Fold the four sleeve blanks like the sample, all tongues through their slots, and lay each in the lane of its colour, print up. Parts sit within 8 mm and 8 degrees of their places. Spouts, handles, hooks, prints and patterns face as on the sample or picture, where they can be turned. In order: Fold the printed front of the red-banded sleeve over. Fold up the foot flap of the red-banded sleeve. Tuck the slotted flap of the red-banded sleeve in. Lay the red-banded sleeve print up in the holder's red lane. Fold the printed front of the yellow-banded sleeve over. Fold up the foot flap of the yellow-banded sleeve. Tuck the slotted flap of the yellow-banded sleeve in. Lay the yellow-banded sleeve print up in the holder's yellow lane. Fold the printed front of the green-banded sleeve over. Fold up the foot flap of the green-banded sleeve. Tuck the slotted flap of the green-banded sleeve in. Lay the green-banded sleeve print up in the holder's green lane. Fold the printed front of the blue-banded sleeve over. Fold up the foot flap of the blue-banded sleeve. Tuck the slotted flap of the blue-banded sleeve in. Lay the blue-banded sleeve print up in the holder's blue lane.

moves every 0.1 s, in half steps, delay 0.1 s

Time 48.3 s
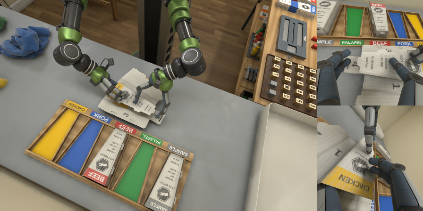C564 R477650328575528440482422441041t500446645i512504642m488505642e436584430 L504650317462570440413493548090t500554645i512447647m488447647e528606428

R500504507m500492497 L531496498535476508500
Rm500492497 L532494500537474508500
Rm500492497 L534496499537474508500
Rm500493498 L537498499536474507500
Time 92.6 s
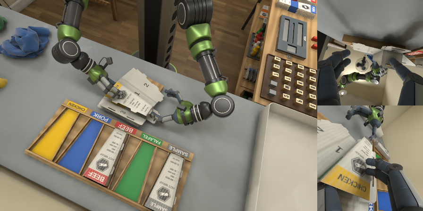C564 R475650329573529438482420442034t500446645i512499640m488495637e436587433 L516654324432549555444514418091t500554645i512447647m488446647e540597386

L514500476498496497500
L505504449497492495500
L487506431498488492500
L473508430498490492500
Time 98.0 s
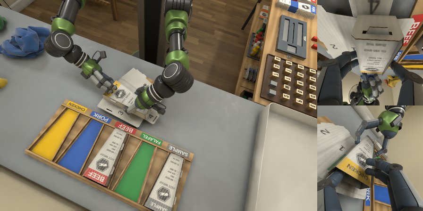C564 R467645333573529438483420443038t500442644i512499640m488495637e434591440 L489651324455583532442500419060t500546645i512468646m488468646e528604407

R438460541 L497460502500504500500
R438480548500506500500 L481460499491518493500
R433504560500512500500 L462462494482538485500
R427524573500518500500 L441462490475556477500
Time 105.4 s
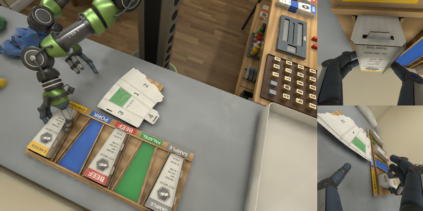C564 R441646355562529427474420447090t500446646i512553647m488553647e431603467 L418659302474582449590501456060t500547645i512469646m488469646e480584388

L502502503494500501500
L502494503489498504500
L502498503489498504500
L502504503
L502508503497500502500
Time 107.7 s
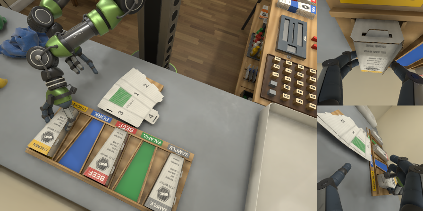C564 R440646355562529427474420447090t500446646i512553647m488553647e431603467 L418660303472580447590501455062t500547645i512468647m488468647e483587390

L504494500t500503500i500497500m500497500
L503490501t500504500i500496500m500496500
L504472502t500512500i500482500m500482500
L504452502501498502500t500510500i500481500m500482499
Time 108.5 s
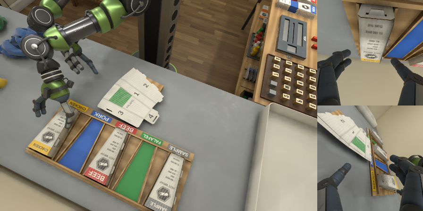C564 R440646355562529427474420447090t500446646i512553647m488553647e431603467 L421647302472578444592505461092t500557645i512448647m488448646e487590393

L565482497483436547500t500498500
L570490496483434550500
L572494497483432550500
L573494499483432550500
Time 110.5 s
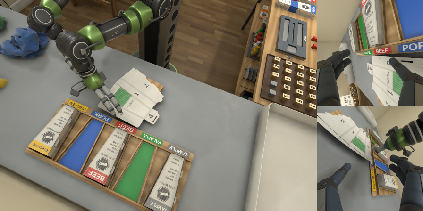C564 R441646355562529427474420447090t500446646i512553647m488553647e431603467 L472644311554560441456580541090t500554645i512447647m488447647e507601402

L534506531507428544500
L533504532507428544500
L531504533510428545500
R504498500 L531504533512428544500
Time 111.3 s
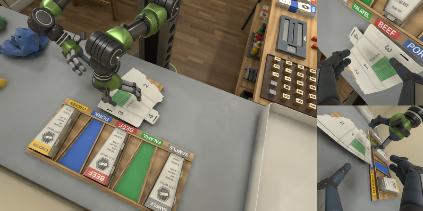C564 R444645352564528429475420445090t500446646i512553647m488553647e431602465 L482647323541591495410540484090t500554645i512447647m488447647e516603403

R599476423501480497500 L528504537517430545500
R603474423502482499500 L528504537517430545500
R592474435502484499500 L527502538517430545500
R573478450502488499500 L527504538517430545500
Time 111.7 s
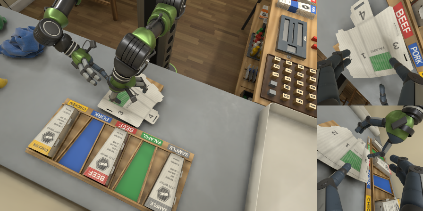C564 R461641339572528436480421442090t500446646i512553647m488553647e432597451 L486648330512598516416518449090t500554645i512447647m488447647e522605409

R546486471 L526508536519432544500
R524492486 L523520535518438543500
L515540526513456530500
L507558517507476517500
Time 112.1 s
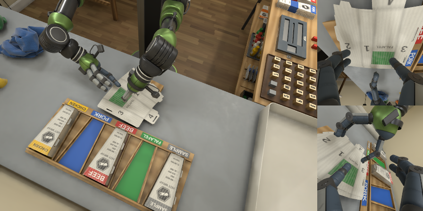C564 R469639334575528440482421441090t500446646i512553647m488553647e434592442 L490650336478594525438506421090t500554645i512447647m488447647e527606419

L501556506
R498498501 L501542502
L511522498499496498500
L521508497499492498500
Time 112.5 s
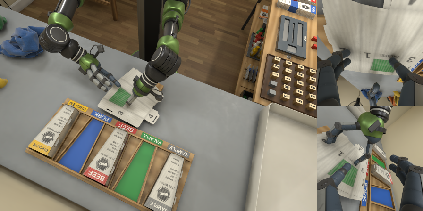C564 R469639334575528440482421441090t500446646i512553647m488553647e434592441 L490659336471592525444505418090t500554645i512447647m488447647e528606423

L530506499499488498500
L528502497500490500500
L521486500t500499501
L513466499499500498500i500501501
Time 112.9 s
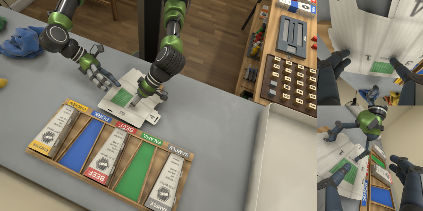C564 R469639334575528440482421441090t500446646i512553647m488553647e434592441 L494659336470593523449504414091t500555645i512446646m488447647e528606424

L513456499486518492500
L520458498472540488500
L524472498462556483500
L527482495458564483500
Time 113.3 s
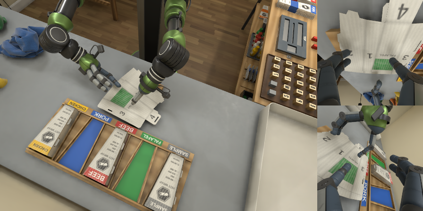C564 R469639334575528440482421441090t500446646i512553647m488553647e434592441 L497653335477596517438499422090t500554646i512447647m488447647e528606425

L529490494455566482500
L531492493455566482500
L532494495454566481500
L532494495454566481500
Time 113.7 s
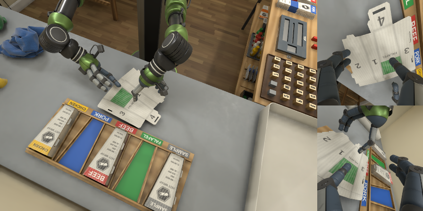C564 R469639334575528440482421441090t500446646i512553647m488553647e434592441 L503651333490600498413491452090t500554646i512447647m488447647e529606428

L532494495452568482500
L532494495452568482500
L532494495451566480500
L530494496451564480500
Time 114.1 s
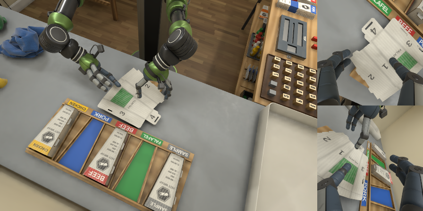C564 R469639334575528440482421441090t500446646i512553647m488553647e434592441 L509651331496596472400493493090t500554646i512447647m488447647e529606433

L530494499453564479500
L530492499451566480500
L530492499451566480500
L530492499451564480500
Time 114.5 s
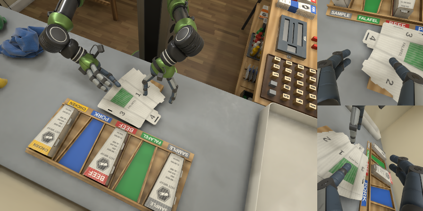C564 R469639334575528440482421441090t500446646i512553647m488553647e434592441 L514649330491585449405509531090t500554646i512447647m488447647e527605439

L529492502450562478500
L530492503448562479500
L529492506447562478500
L528490509447562478500
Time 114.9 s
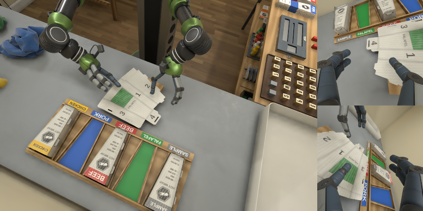C564 R469639334575528440482421441090t500446646i512553647m488553647e434592441 L519648330478569431424533557090t500554646i512447647m488447647e525605442

L527490510446560476500
L527490510447560478500
L526490513447558478500
L521488513450552478500
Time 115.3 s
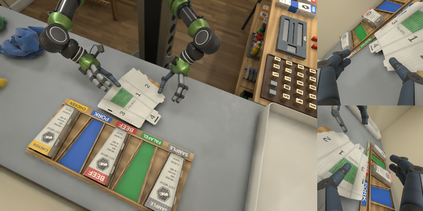C564 R469639334575528440482421441090t500446646i512553647m488553647e434592441 L523646331460550423453561564090t500554646i512447647m488447647e522604443

L516492511466536485500
hold
hold
L499498503499500498500
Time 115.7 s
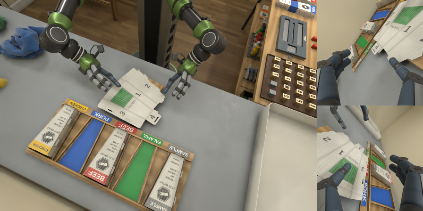C564 R469639334575528440482421441090t500446646i512553647m488553647e434592441 L526645332448539424471575559090t500554646i512447647m488447647e521605441

hold
hold
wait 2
R500498504 L497498502
R499498505
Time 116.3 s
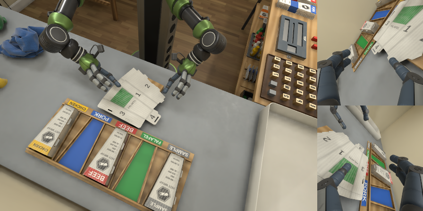C564 R469639334575528440482421441090t500446646i512553647m488553647e434592441 L525645332449540424471576559090t500554646i512447647m488447647e520605441

hold
hold
hold
L503496505492508498500
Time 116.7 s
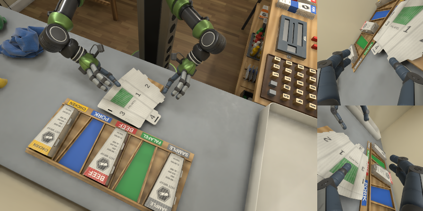C564 R469639334575528440482421441090t500446646i512553647m488553647e434592442 L525645332449540424471576559090t500554646i512447647m488447647e521605441

L507496508484516493500
L512494509475524489500
L513492511469530486500
L518490515462540483500
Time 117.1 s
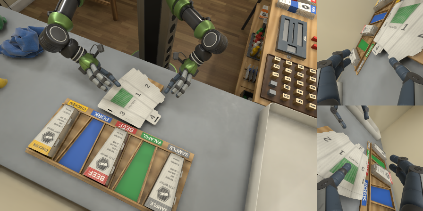C564 R469639334575528440482421441090t500446646i512553647m488553647e434592442 L526644333443535426480582553090t500554646i512447647m488447647e520605441

L522490517453548479500
L525488518448552475500
L525488518445554474500
L520488518451548475500
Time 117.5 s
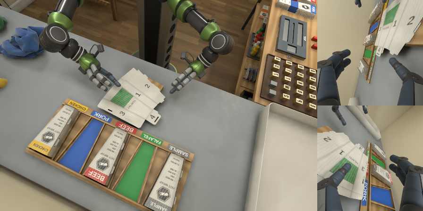C564 R469639334575528440482421441090t500446646i512553647m488553647e434592442 L530642336427524436503595531090t500554646i512447647m488447647e520605437

L516490516458540480500
L510492513473528486500
L505494509484516493500
hold
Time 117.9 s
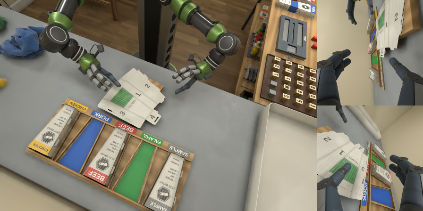C564 R469639334575528440482421441090t500446646i512553647m488553647e434592442 L532641338416519449519598507090t500554646i512447647m488447647e522606434

hold
hold
R510516497501502502500 L485510490506502499500
R518534492501506502500 L470526480512502500500
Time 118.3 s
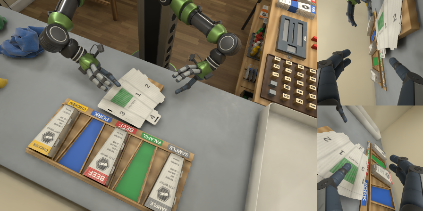C564 R469639334575528440482421441090t500446646i512553647m488553647e434592442 L532641338416519450519598505090t500554646i512447647m488447647e522606433

R526550485501510502500 L465550479514504501500
R528552484500510500500 L467566487514502501500
R521544488500508500500 L470560497513502502500
R511532496 L469540499511500503500
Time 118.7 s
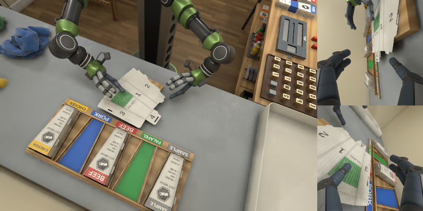C564 R473647331571529436479422442090t500446646i512553647m488553647e435591439 L526650335415523453519597513090t500554646i512447647m488447647e525606431

R504516500 L472518503506500503500
L476504502505498504500
L486492504504496507500
L497480502505492509500
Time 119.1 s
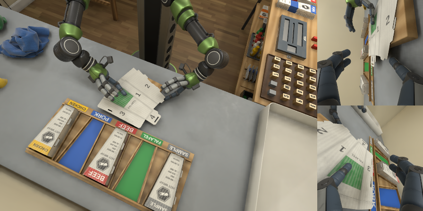C564 R474650331571529435478422442088t500448646i512553647m488553647e436589437 L522653335414523454516597517090t500554646i512447647m488447647e525606431

L502466499508486514500
Rt500497500 L502456499511480519500
L495448496516476523500
Rt500496499 L487446494519472528500
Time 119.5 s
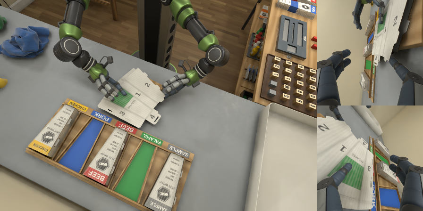C564 R474650330571529435479422442087t500448646i512553647m488553647e436589437 L522648334417518447506597523090t500554646i512447647m488447647e524606433

Rt500495499 L481448491522472529500t500500499
Rt500494499 L477452488524474530500
L471460487527476530500
Rt500493499 L469466486530478531500t500499500
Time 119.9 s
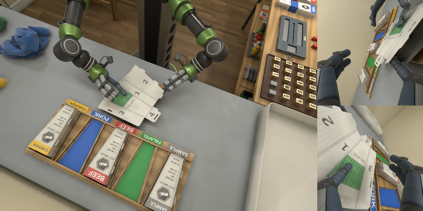C564 R474650330571529435478422442086t500449646i512553647m488553647e436589437 L519639332424512436486592535091t500555645i512447647m488447647e523605436

Rt500492499 L466474485532480527500
Rt500491499 L464482486536482525500
R500504504 L462488487537482524500
Rt500491499 L462490490538482522500
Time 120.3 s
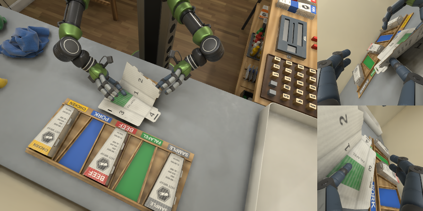C564 R474650330571529435478422442087t500448645i512553647m488553647e436589437 L513635329430514430466580550090t500554645i512447647m488447647e523605438

Rt500491499 L460494491540484521500
Rt500491499 L460496491541484518500
L460500491541484518500t500499501
L462502490541482515500
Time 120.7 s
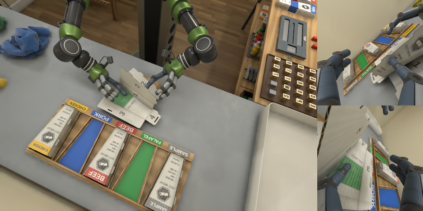C564 R474650330570529435478422442089t500446646i512553647m488553647e436589437 L507635327435523427452562562090t500554645i512447647m488447647e524605438

L462506490540482513500
L462508487541480511500
L462512487541480511500
L464516486543480510500
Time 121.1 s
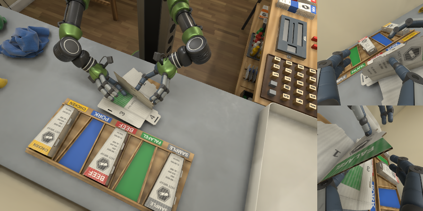C564 R474650330570528435478421442090t500446646i512553647m488553647e436589437 L500636324441536428440541569089t500553646i512447647m488447647e526605437

L469522483542478508500t500501500
L476526479541478506500
L487532478541476504500t500501499
L497536479541476504500
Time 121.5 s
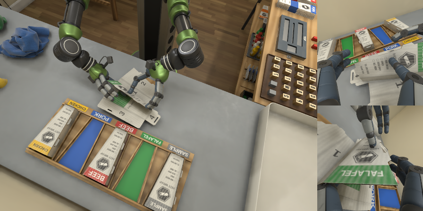C564 R474650330571528435478421442090t500446646i512553647m488553647e436589437 L496641321448551431430521568090t500554646i512447647m488447647e528606434

L507540484541476504500
L514538487539474503500
L518534494533476501500
L517526497528480500500
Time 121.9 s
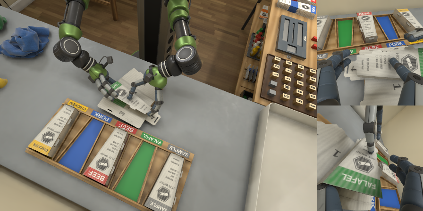C564 R474650330571528435478421442090t500446646i512553647m488553647e436589437 L497648318456566439420503560091t500555645i512447647m488447647e528606428

L513516502519488501500
hold
Lt500499501
hold
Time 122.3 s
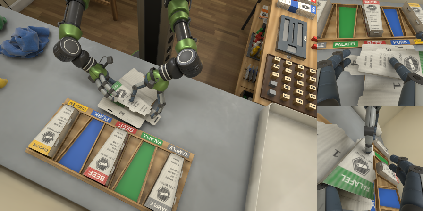C564 R474650330571528435478421442090t500446646i512553647m488553647e436589437 L499651318460572443416496554091t500555645i512447647m488447647e528606426

Lt500498501
Ri500491500m500492500
Ri500486500m500486500
Ri500487501
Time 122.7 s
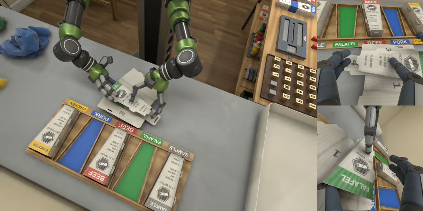C564 R474650330571528435478421442087t500446646i512550647m488550647e436589437 L499651318460572443416496555090t500554646i512447647m488447647e528606426

Ri500486499m500486499
Ri500486499m500486499
Ri500487499m500487499
Ri500489499m500489499
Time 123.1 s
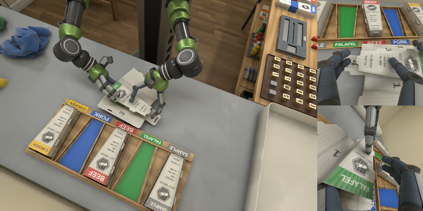C564 R474650330571528435478421442070t500446646i512533646m488533646e436589437 L499651318460572443416496555090t500554646i512447647m488447647e528606426

Ri500490499m500490499 Lt500498500
Ri500490499m500490499
Ri500490499m500490499
Ri500490499m500491499
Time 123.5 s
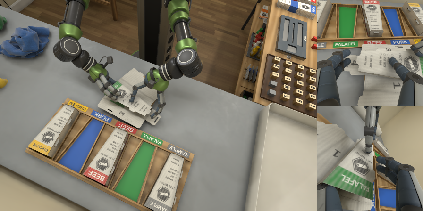C564 R474650330571528435478421442058t500446646i512521645m488521645e436589437 L499651318460572443416496555089t500554646i512447647m488447647e528606426

Ri500490498m500491498
Ri500490498m500491498 Lt500499499
Ri500490498m500491498 Lt500500499
Ri500491498m500491498 L503500501500498500500
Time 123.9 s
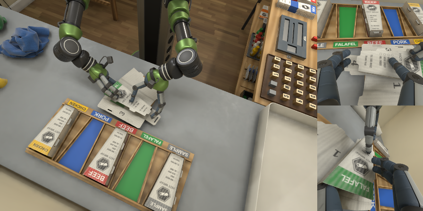C564 R474650330571528435478421442047t500446646i512510643m488511643e436589437 L499651318460572443416496555089t500553645i512447647m488447647e528606426

Ri500491497m500491498 L509498499510490501500
Rm500492498 L520498498520484502500
L528496497531476505500t500500501
Rm500493497 L533496497535474505500
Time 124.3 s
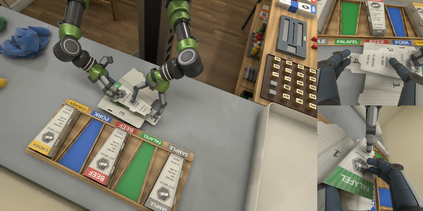C564 R474650330571528435478421442038t500446646i512501641m488502642e436589437 L501651318462575446413492549090t500554645i512447647m488447647e529606425

Rm500492496 L536496498536470507500
Rm500491495 L537496497538470506500
L537498497538470506500
Rm500497498 L539502496538470506500
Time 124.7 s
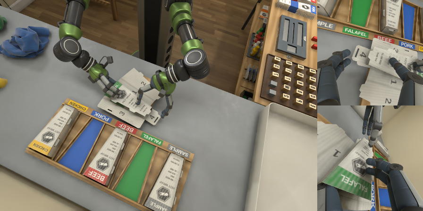C564 R474650330571528435478421442034t500446646i512500640m488495639e436589437 L507651317467585458407479530090t500554646i512447647m488447647e529606422

Rm500502501 L541504495538470506500
L543504494537468504500
L543502494537468504500
L542502496537470504500
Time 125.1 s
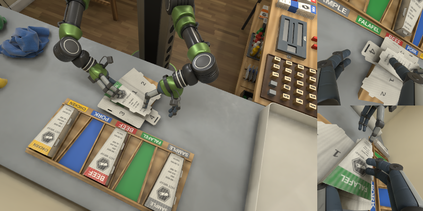C564 R474650330571528435478421442035t500446646i512500640m488496639e436589437 L515652316471592472404472507090t500554646i512447647m488447647e530606416

L539502496537470504500
L536504495537470504500
L534508494539470503500
L533512492539470503500
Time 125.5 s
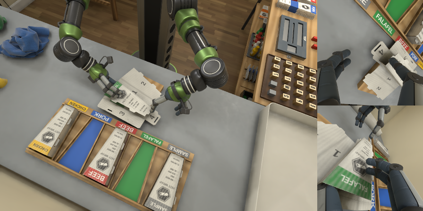C564 R474650330571528435478421442035t500446646i512500640m488496639e436589437 L521653316472595488406470483090t500554646i512447647m488447647e532605410

L530512492539470503500
L530514492538470501500
L528514493538472501500
L527514491539472503500
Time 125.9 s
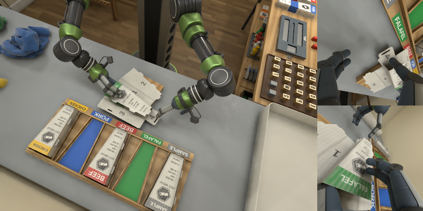C564 R474650330571528435478421442035t500446646i512500640m488496639e436589437 L527655314470595505412475461090t500554646i512447647m488447647e535603402

L522514494539472503500
L516516495539472503500
L505518501539472503500
L499522505539472503500
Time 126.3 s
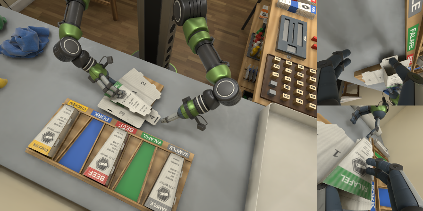C564 R474650330571528435478421442035t500446646i512500640m488496639e436590437 L530658313466591522420485442090t500554646i512447647m488447647e538601395

L493524511539472503500
L489524513539474503500
L488522512537474504500
L488520512534476503500
